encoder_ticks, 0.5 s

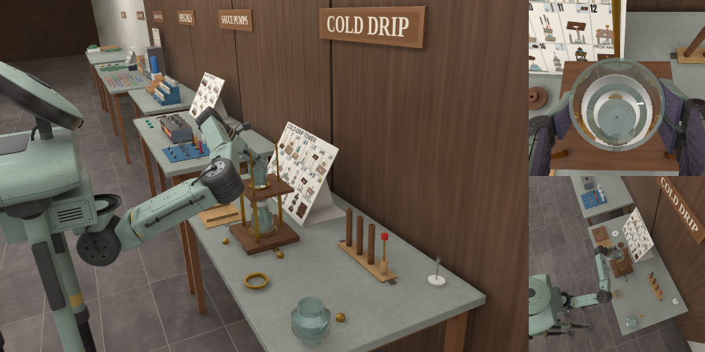R joints 22 110 -74 101 -107 93 78, 783 251 306, 65 1 -76, 0 -100 -1, 73. Torso joints 601. Base. Camera 254 -1136 854, 34 86 -38, 92 -40 -7
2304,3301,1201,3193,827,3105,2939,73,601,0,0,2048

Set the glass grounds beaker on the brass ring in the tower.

2298,3301,1194,3189,829,3109,2942,65,601,0,0,2048
